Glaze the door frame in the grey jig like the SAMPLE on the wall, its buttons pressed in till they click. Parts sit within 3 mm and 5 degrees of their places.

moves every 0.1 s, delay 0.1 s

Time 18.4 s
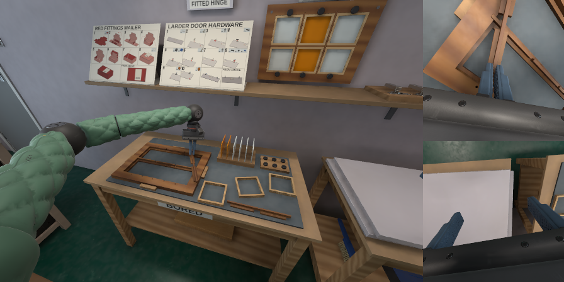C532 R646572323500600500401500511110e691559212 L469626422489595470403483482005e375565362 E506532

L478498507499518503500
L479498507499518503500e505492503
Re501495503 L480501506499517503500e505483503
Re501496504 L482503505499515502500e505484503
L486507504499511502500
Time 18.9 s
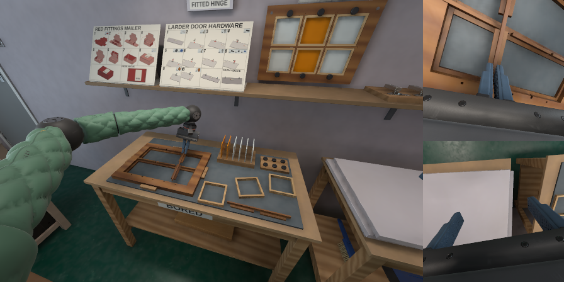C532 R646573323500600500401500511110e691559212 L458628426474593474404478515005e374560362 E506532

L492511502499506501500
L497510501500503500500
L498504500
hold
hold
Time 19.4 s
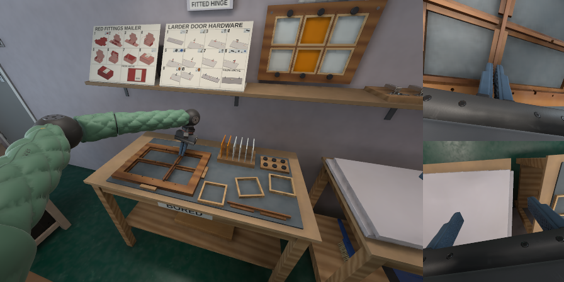C532 R646573323500600500401500511110e691559212 L454632428470592476406476526005e374559362 E506532

hold
L500500499
L501503499500500501500
L501503500
L500501501
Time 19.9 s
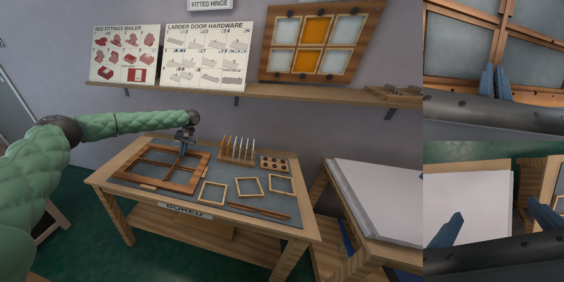C532 R646573323500600500401500511110e691559212 L455633428470592476407476526005e375559362 E506532

L500500501500499499500
L501500500500499497500
L501501499499500494500
L500502499498500490500
L499503498497500488500
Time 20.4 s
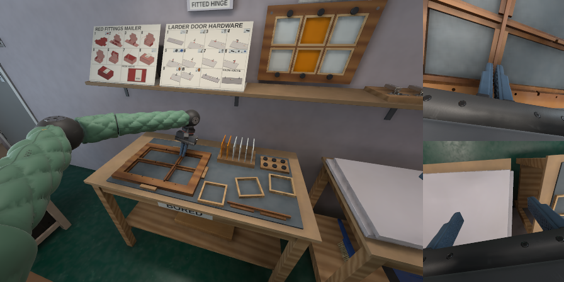C532 R646573323500600500401500511110e691559212 L455633428473593475406480526005e374561362 E506532

L499504497497500487500
L499502497497500488500e492510495
L499502498498500493500
L499502499
hold
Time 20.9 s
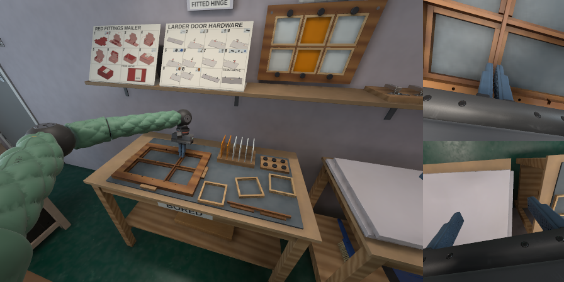C532 R646573323500600500401500511110e691559212 L455635428491595470404499527005e369565358 E506532

hold
L499500499500500500515
hold
hold
hold
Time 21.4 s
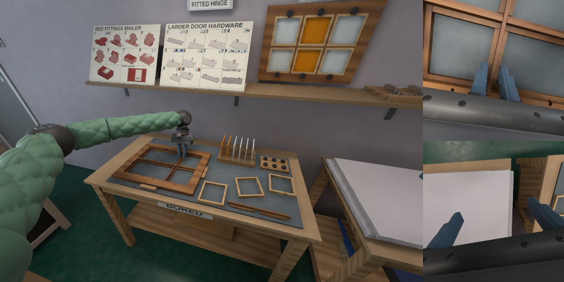C532 R646573323500600500401500511110e691559212 L455636428491595471404499527020e368565358 E506532

L500496499
L500488499
L502480498500501499500
L509477490501506498500
L517480481501511498500e504491503
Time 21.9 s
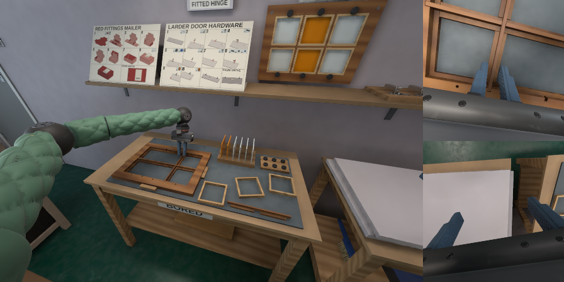C532 R646573323500600500401500511110e691559212 L456631427492595471404500528020e368564358 E506532

L525488474502516497500
L529495471502518497500
L530498469502519496500
L531500468501519496500
L530500469501519496500
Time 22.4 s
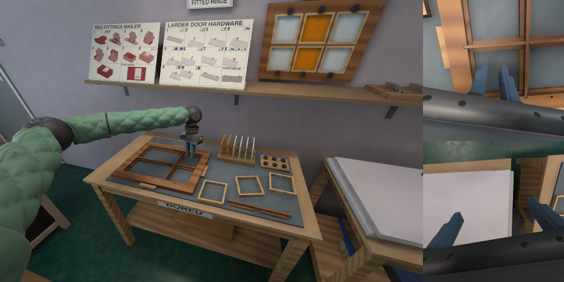C532 R646571323500600500401500511110e691558213 L470625413489597477417504556020e369560359 E506532

L531500468502519496500e513501507
L530499468502519496500
L530498470502519496500
L531500469502519496500
L530499469502519496500
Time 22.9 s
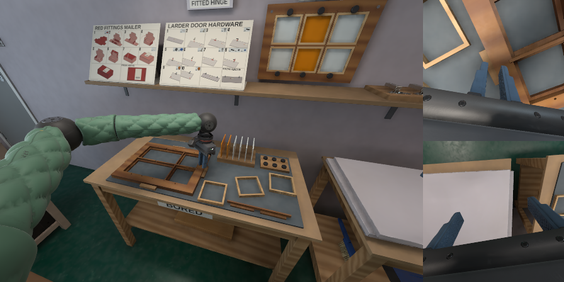C532 R646572323500600500401500511110e691558213 L487626397489598485443506582020e374561362 E506532

L530499469502519496500
L532499468502519496500e523503510
L532499469502519496500e523501510
L532499469502519496500
L530500469501518496500
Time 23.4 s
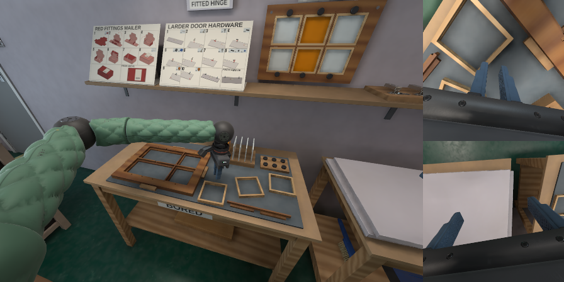C532 R646572323500600500401500511110e691558213 L504627380491599493475505597020e383562366 E506532

L530499469501519496500
L531499468502519496500
L531499469502519496500
L532499468502519496500e531504509
L533500467502518496500e533503509
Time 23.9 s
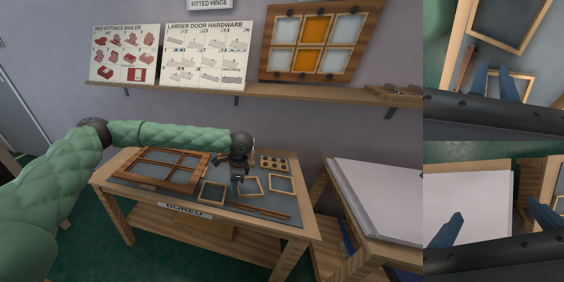C532 R646572323500600500401500511110e690558213 L521627364497600498511503599020e396565371 E506532

L531503469502512497500e534505508
L529506470501508498500e534509507
L521505478500504499500e526508505
L513504485
L505501493
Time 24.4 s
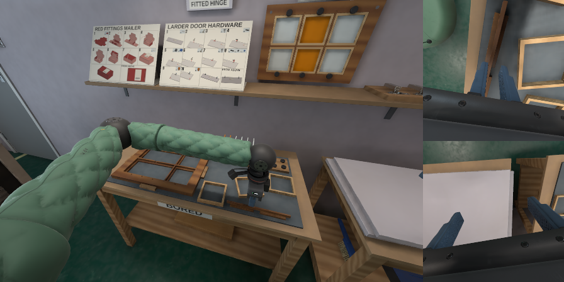C532 R646572323500600500401500511110e690558213 L535630350500600500528500596020e411567374 E506532

hold
hold
hold
hold
L499506499
L498513499
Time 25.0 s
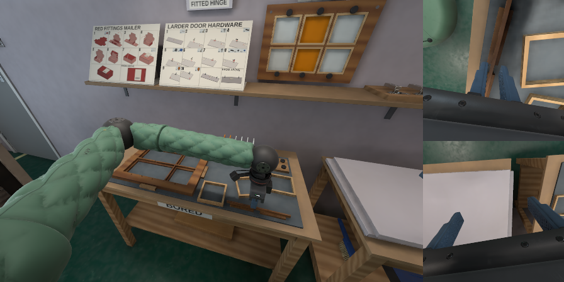C532 R646572323500600500401500511110e690558213 L536631348500600500528500596020e413568375 E506532

L498514499
L499510500
hold
L499500499
hold
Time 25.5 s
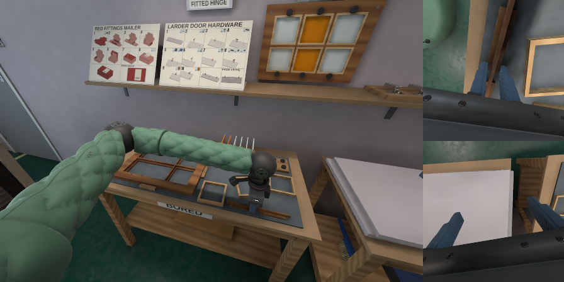C532 R646572323500600500401500511110e690558213 L536636348500600500528500596020e413571374 E506532

L499499499
L499499499500500500480
hold
hold
hold
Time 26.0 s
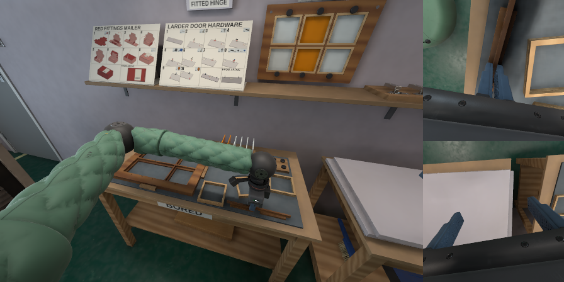C532 R646572323500600500401500511110e690558213 L536636348500600500528500596005e413571374 E506532

L500498499
L500493499
L499487500
L499481500
L497478501500499500500
L484482508501494500500
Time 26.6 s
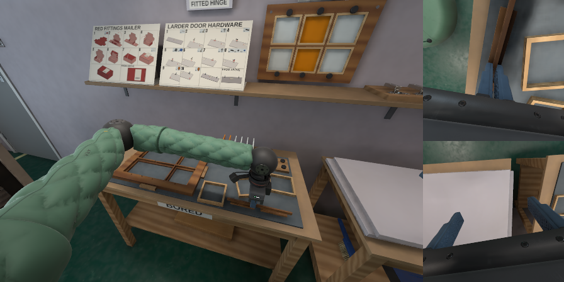C532 R646572323500600500401500511110e690558213 L536631348500600500528500596005e413569374 E506532

L469489516502488501500e470491495
L459495522502484501500e461492492
L454497525502483501500
L452499526503482502500
L453498526503482502500
